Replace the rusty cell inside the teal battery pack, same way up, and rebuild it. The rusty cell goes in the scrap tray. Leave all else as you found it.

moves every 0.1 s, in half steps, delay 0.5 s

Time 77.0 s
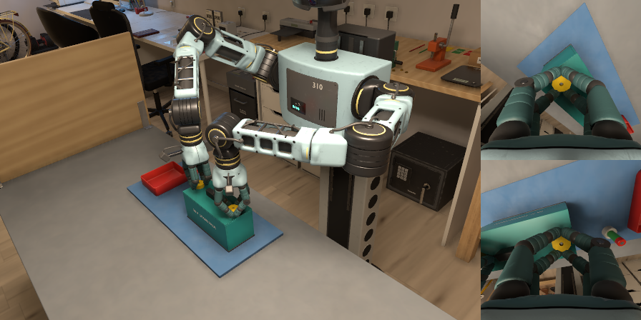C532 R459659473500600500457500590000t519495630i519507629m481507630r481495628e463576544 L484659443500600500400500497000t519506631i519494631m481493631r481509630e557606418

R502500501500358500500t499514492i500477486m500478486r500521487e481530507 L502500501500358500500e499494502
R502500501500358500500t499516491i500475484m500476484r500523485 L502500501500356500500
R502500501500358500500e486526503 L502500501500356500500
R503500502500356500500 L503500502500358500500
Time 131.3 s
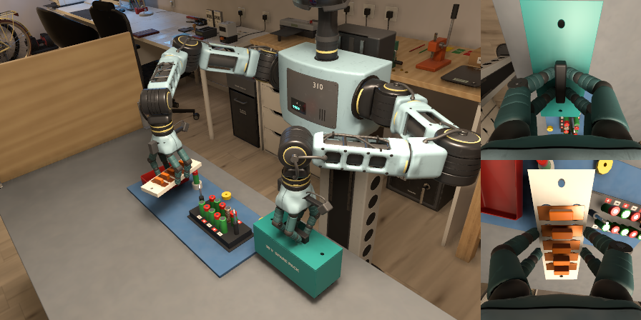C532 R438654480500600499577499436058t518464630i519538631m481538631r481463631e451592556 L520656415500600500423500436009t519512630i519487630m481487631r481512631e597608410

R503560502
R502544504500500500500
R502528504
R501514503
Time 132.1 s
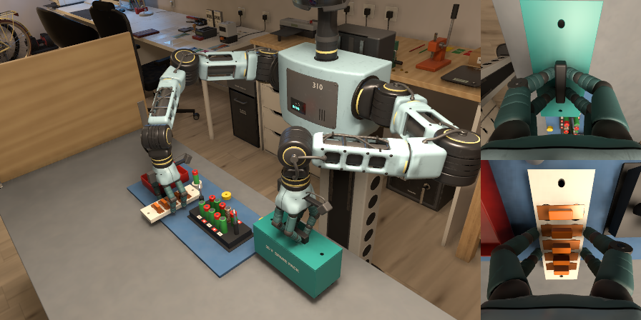C532 R434682483500600500564499423058t518464630i519538631m481538631r481463631e448603555 L520656415500600500423500436009t519512630i519487630m481487631r481512631e597608410

R501496503t500510499i500483498m500483498r500516498
R501474503t500499500i500501500m500501500r500499500
R501444503t500497500i500503500m500503500r500497500
R502410501t500495500i500505500m500505500r500495500
R503388502t500490500i500509500m500509500r500491500e508450510
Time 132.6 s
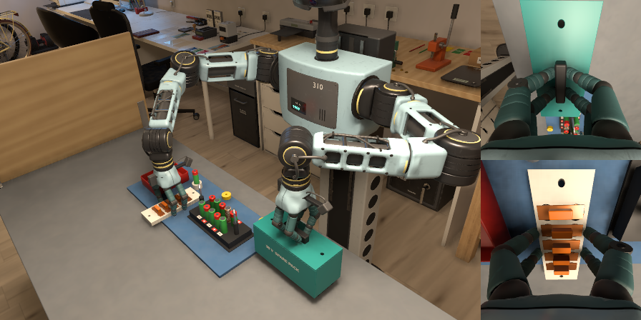C532 R434684483500600500564500423059t518463630i519538631m481538631r481463631e448604555 L520656415500600500423500436009t519512630i519487630m481487631r481512631e597608410

R513376499t500492501i500506500m500506500r500492500
R524378492r500495500
R557406476t500499501
R591444462t500501500
R616474450e521476451
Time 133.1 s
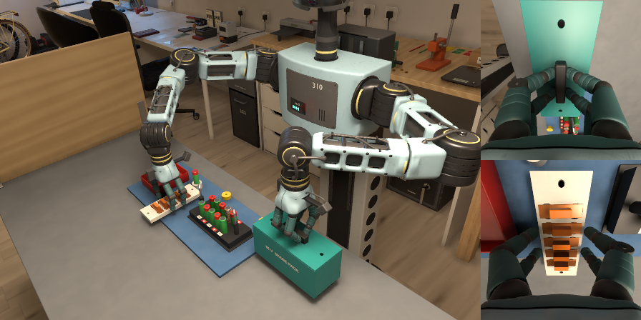C532 R434676483500600500564499423065t518460630i519542631m481541631r481460631e449601556 L520656415500600500423500436009t519512630i519487630m481487631r481512631e597608410

R625490447e524480444
R626496445e528484434
R625500447e529490433
R613504454e529494435
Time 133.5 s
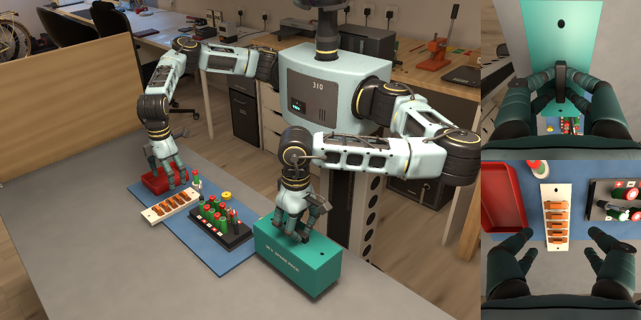C532 R438657481500600499564499423079t518452631i519547631m481547631r481453631e450593557 L520656415500600500423500436009t519512630i519487630m481487631r481512631e597608410

R595506460e528498444
R560506475
R531504490 Lt500470483m500545457r500454458
hold
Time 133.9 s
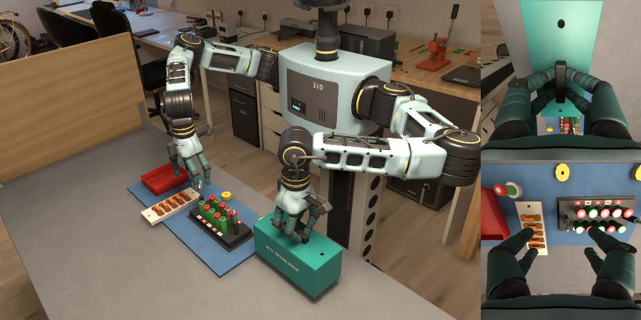C532 R458653472500600500564500423078t518453631i519547631m481547631r481453631e454589548 L520656415500600500423500436009t519512630i519487630m481487631r481512631e597608410

hold
hold
hold
hold
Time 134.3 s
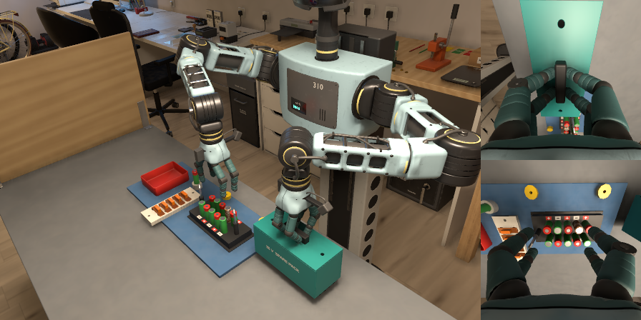C532 R474654464500600500564500423078t518453631i519547631m481547631r481453631e459587539 L521656415500600500423500436009t519512630i519487630m481487631r481512631e597608410

R503496495487476501500t500512500i500488500m500489500r500511500 L501504503
R506496487474450499500 L501512503
R509494480462426503500t500512500i500488500m500489500r500511500 L499518504
R511494476455416506500t500512500i500488500m500489500r500511500e473520540 L499520504
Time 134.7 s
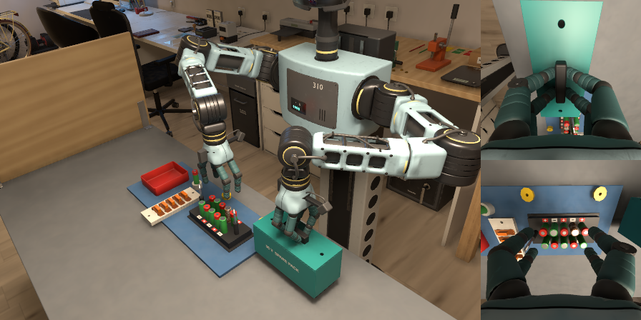C532 R476655464500600500564500423078t518453631i519547631m481547631r481453631e459588538 L520656415500600500423500436009t519512630i519487630m481487631r481512631e597608410

R512492475452412514500t500512500i500488500m500489500r500512500e475520541 L501520503
R512494475452412518500t500512500i500488500m500488500r500512500e476520542 L502520504
R512504475451416522500t500505500i500489500m500488500r500512500 L502520504
R511518476454424525500t500505500i500494500m500494500r500506500 L502518504
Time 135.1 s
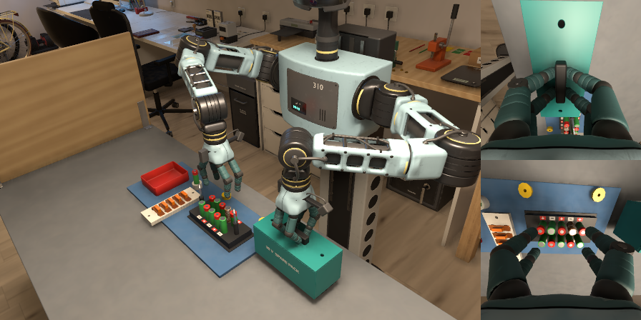C532 R476654462501600494572495431062t518462631i519540631m481541632r481460632e458588540 L520657415500600500423500436009t519512630i519487630m481487631r481512631e597608410

R508542484465446520500t500502499i500498499m500497499r500503499 L501512503
R506558492479470513500t500508498i500492497m500491497r500509497
R503550499t500501500i500498500m500498500r500502500
Rm500499500
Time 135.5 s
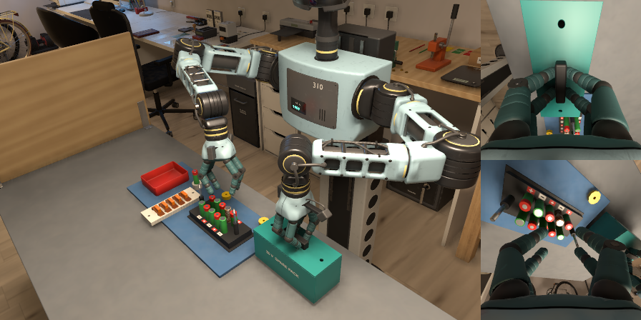C532 R478653457504595469597488477036t518475631i519527631m481529632r481472632e454591547 L520661415500600500423500436009t519512630i519487630m481487631r481512631e597610410

Ri500502501r500498501
hold
hold
hold
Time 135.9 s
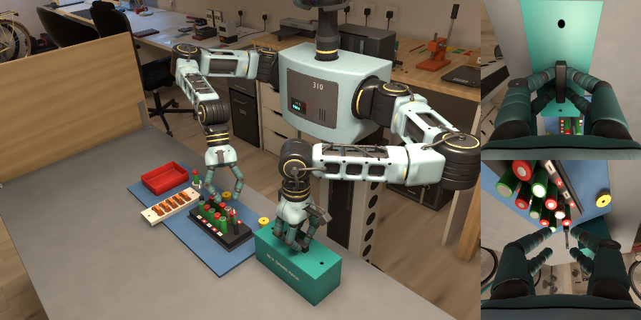C532 R479659453508587452599499514024t518481630i519521631m481521631r481479631e450598551 L520663415500600500423500436009t519512630i519487630m481487631r481512631e597610410

hold
hold
R502500501
hold
R500500500
hold
hold
R502498501
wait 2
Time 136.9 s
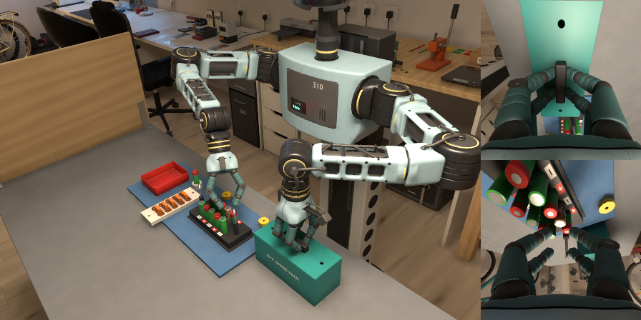C532 R480663453507587451599500515023t518480631i519520631m481520631r481480631e450599551 L520663415500600500423500436009t519512630i519487630m481487630r481512631e597610410

R501510503
R501520503
R501530503500498500500e500510493
R501530503e499506497
R501522503e501506496
Le497494501
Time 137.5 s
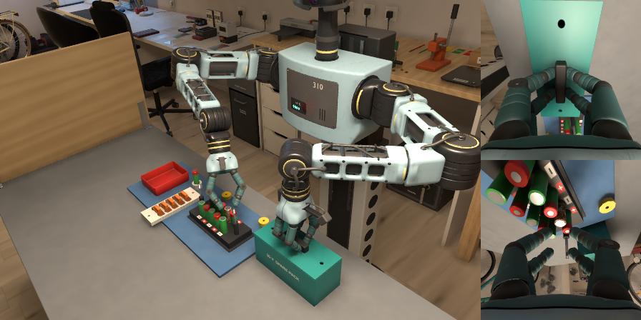C532 R480663453507587451599500515023t518480631i519520631m481520631r481480631e450600551 L520663415500600500423500436009t519512630i519487630m481487630r481512631e597610410

hold
hold
hold
hold
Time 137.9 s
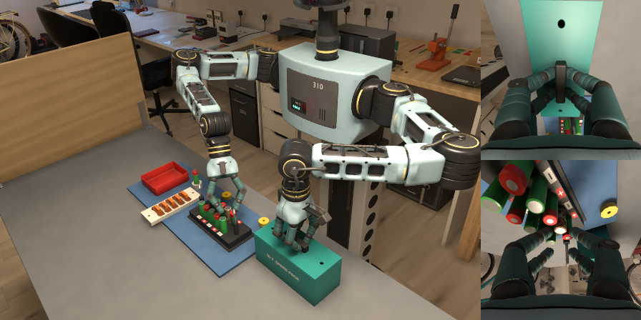C532 R479667453508587451599500516023t518480631i519520631m481520631r481480631e450601550 L520663415500600500423500436009t519512630i519487630m481487630r481512631e597610410

Rt500505500i500495500m500496500r500505500
hold
Rt500505500m500496500r500505500
Rt500504500i500495500m500495500r500504500
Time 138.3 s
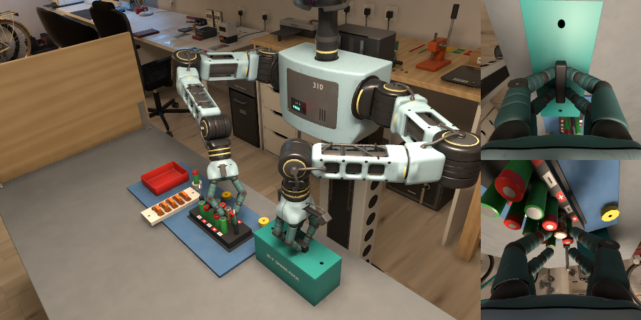C532 R479668453508587451599500516023t518480631i519520631m481520631r481480631e450601550 L520663415500600500423500436009t519512630i519487630m481487630r481512631e597609410

Rt500505498i500492497m500493498r500508497
Rt500516492i500476488m500477489r500523488
Rt500524486i500464477m500467479r500533478
R502496501t500521489i500468481m500476485r500524485
R502482501t500520491i500469483m500480488r500520488
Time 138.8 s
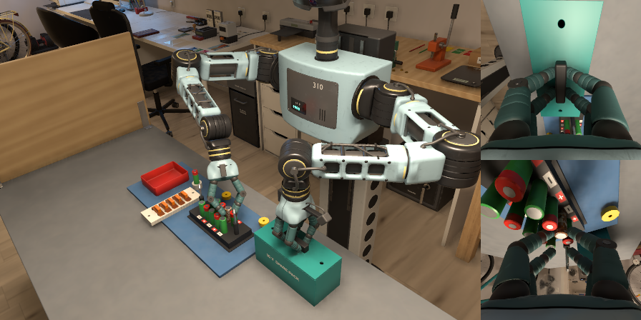C532 R479668453508587451599500516016t518484631i519517631m481517631r481484631e450601550 L520663415500600500423500436009t519512630i519487630m481487630r481512631e597609410

R502466501t500519491
R501448503
R501438503
R501422503t500518492i500471484m500482489r500518489
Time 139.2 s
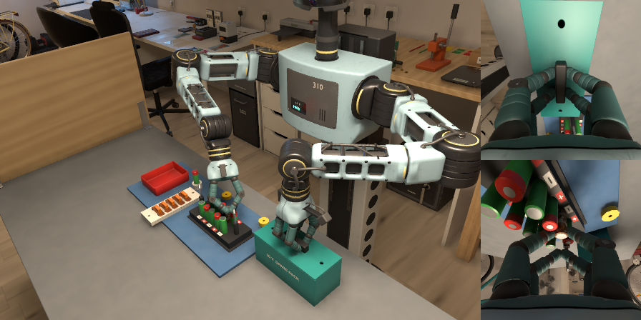C532 R479668453508587451599500516012t518487630i519515631m481506627r481495627e450601550 L520663415500600500423500436009t519512630i519487630m481487630r481512631e597609410

R501408503e505466511
R494394508501502498500m500482490r500517490e507458514
R485392519505508496500i500472485m500483490e507458522
R461416544511518491500e502466540
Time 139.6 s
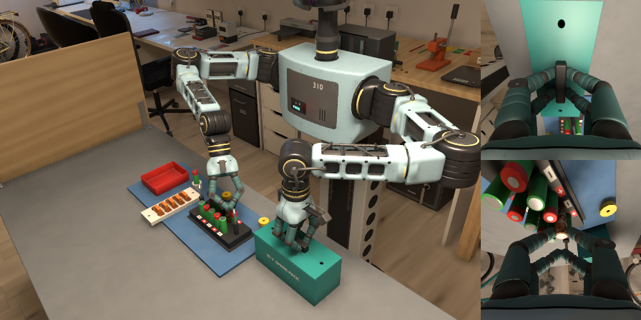C532 R480664453508587451599500516011t518487630i519515631m481506627r481496627e450600551 L520663415500600500423500436009t519512630i519487630m481487630r481512631e597609410

R437448571518530488500e495484554
R420480590525538485500t500517493m500483491r500516491e491494567
R411496599527542485500e492502569
R410504601527544485500i500473486m500484491e494504566
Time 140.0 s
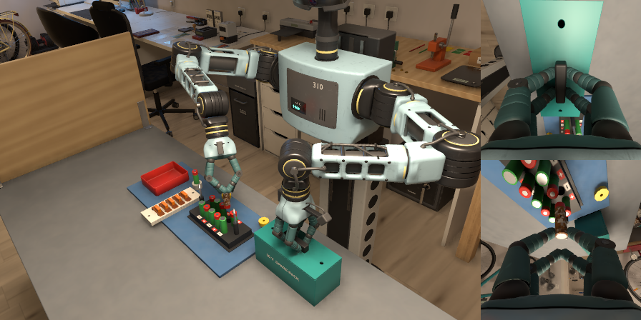C532 R479649453508587451599500515012t518487630i519515631m481506627r481496627e451594553 L520663415500600500423500436009t519512630i519487630m481487630r481512631e597609410

R410506601528546487500e496506563
R410506601528548490500t500516493i500474487m500485492r500515492e498508557
R407506601528548490500t500515493i500475487m500486492r500514492e501506552
R407506601529548493500t500515494i500476488m500487493r500513493e504504548
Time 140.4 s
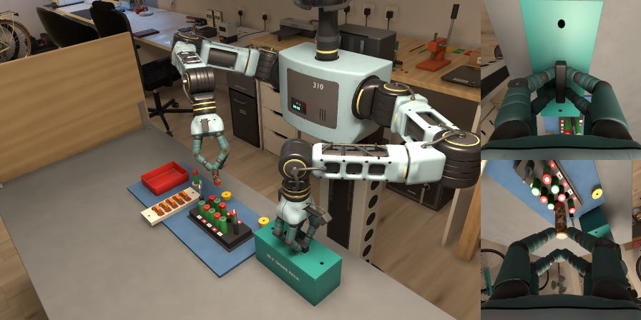C532 R471638463507590457600493501012t518487630i519515631m481506627r481496627e451590561 L521663415500600500423500436009t519512630i519487630m481487630r481512631e597609410

R410506601528548495500t500514494e504504544
R410506601527548496500e505504539
R410508601527548496500e504506534 Lt500471484r500454457
R411514599527548499500e504508529
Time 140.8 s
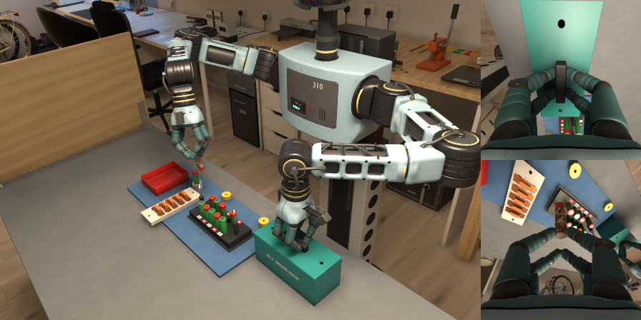C532 R455639480505595470596487474012t518487630i519515631m481506628r481495627e450591573 L520663415500600500423500436009t519512630i519487630m481487630r481512631e597609410

R417528594526544501500e502512523
R436558573521534502500e499520516
R458584549513524502500e495528511
R479600524e494530506
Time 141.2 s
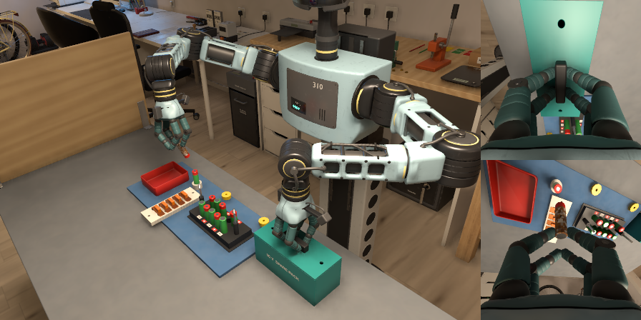C532 R440640497503599484584489447012t518487630i519515631m481506628r481495627e451592582 L520663415500600500423500436009t519512630i519487630m481487630r481512631e597609410

R493592510503506502500e493528500
R501562503e495516497
hold
R502508501
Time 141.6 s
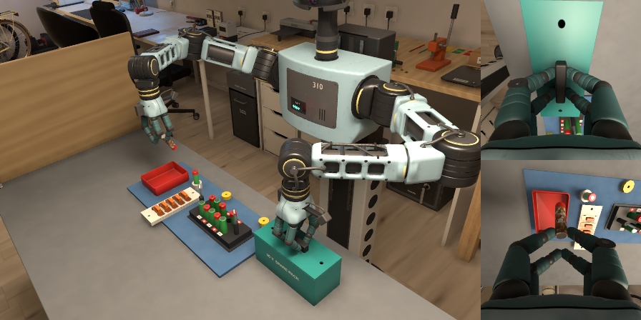C532 R426644513501600496568497427012t518487630i519515631m481506628r481495627e451594587 L520663415500600500423500436009t519512630i519487630m481487630r481512631e597609410

hold
hold
hold
hold
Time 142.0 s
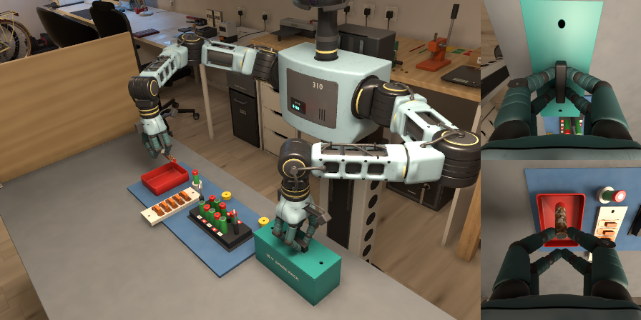C532 R423659516501600500564499423012t518487630i519515631m481506628r481495627e450598588 L520663415500600500423500436009t519512630i519487630m481487630r481512631e597609410

R503526499
R503552499
R501566498502498501500
R498558496
R490544491
R482534483
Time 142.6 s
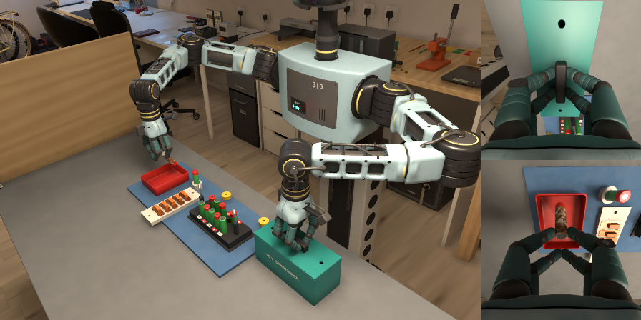C532 R423660516500600500564500423012t518487630i519515631m481506628r481495627e450598588 L520663415500600500423500436009t519512630i519487630m481487630r481512631e597609410

R479530481
R481534482
R483538486
R488538489
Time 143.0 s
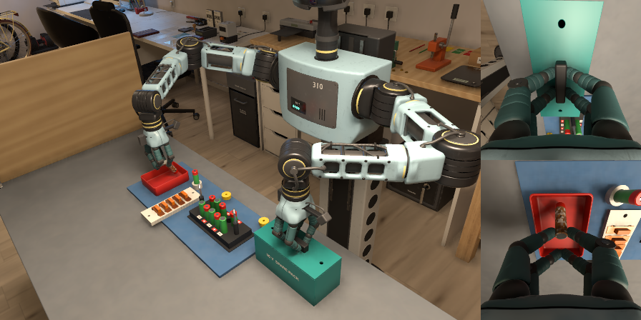C532 R423670516500600500564500423012t518487630i519515631m481506628r481495627e449601586 L520663415500600500423500436009t519512630i519487630m481487630r481512631e597609410

R494528494
hold
hold
hold
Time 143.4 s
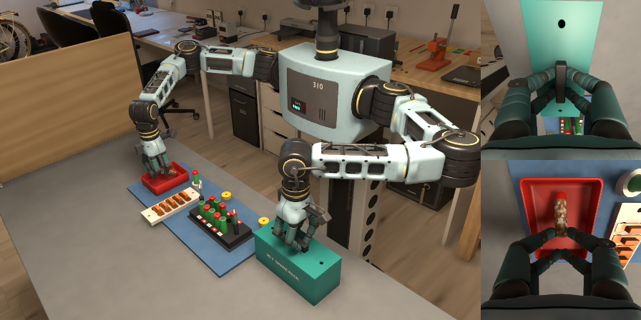C532 R419676513500600501564500423012t518487630i519515631m481506628r481495627e448603582 L520663415500600500423500436009t519512630i519487630m481487630r481512631e597609410

hold
hold
Rt500507497i500488495m500494497r500506497
Rt499500500i500499500m500501500r500501500
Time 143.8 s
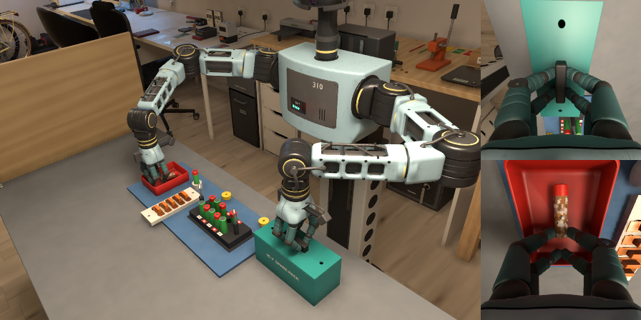C532 R418681511500600501564500423012t518487630i519515631m481506628r481495627e447605579 L520663415500600500423500436009t519512630i519487630m481487630r481512631e597609410

Rt500498500i500502500m500502500r500498500
R500494500t500496500i500504500m500504500r500496500
R502468501t500496500i500504500r500496500e501484498
R502436501m500503500e506470506
R512410501498504503500t500498500i500501500m500506502r500492502
R527402496496508509500m500507502r500491502
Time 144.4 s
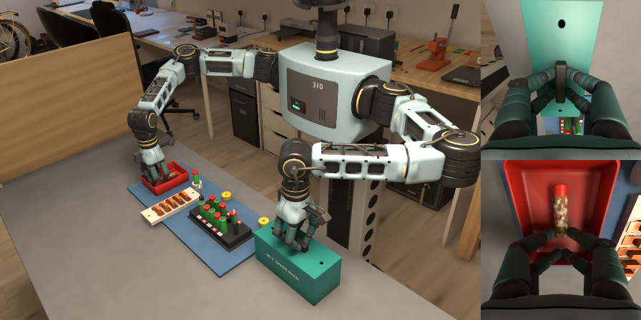C532 R418681511500600500564500423014t518485631i519516631m481508628r481495628e447605579 L520663415500600500423500436009t519512630i519487630m481487630r481512631e597609410

R560424490490518525500m500507502r500491503
R593454483483528539500m500505502
R620482480475536548500
R628494478468538551500m500502501r500498501
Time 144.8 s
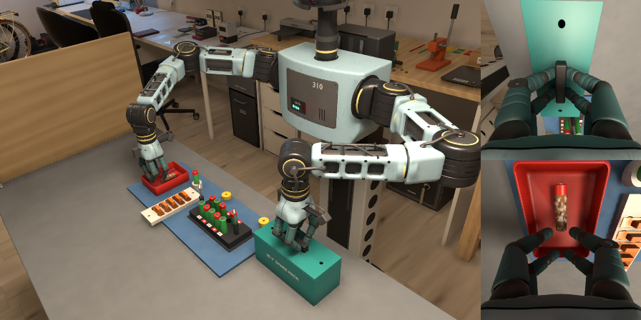C532 R418675511500600500564500423022t518481631i519520631m481511628r481491628e448603580 L520663415500600500423500436009t519512630i519487630m481487630r481512631e597609410

R620498480467534545500
R599500482471528536500m500501500e497484469
R564500490480518523500
R532500495
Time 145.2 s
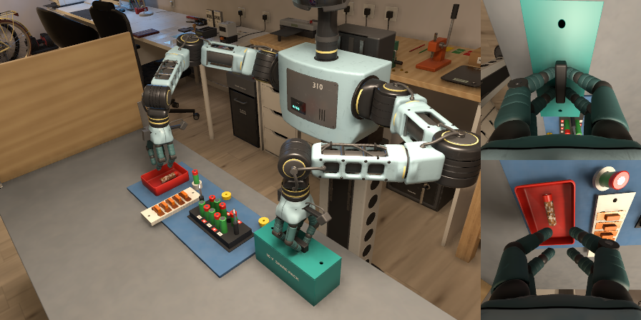C532 R428663509483598495555505416023t518481631i519520631m481518630r481482631e450598586 L520663415500600500423500436009t519512630i519487630m481487630r481512631e597609410

hold
hold
hold
hold
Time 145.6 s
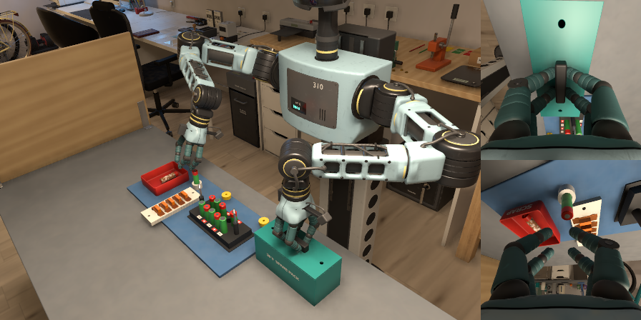C532 R446662505456588484537502407023t518481631i519520631m481519631r481481631e450596587 L520663415500600500423500436009t519512630i519487630m481487630r481512631e597609410

hold
R500514500
R500528500
R499538502
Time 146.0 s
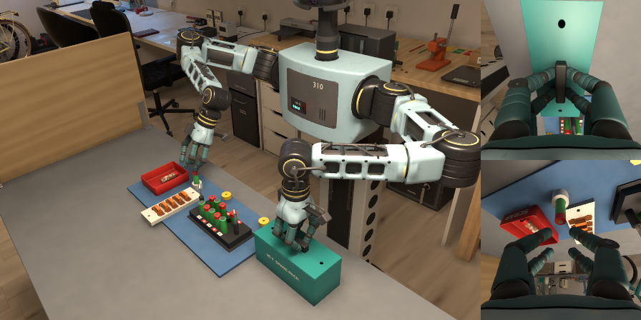C532 R448662505453586483534500406023t518481631i519520631m481520631r481481631e450595584 L520663415500600500423500436009t519512630i519487630m481487630r481512631e597609410

R499536502
R501526503
hold
hold
hold
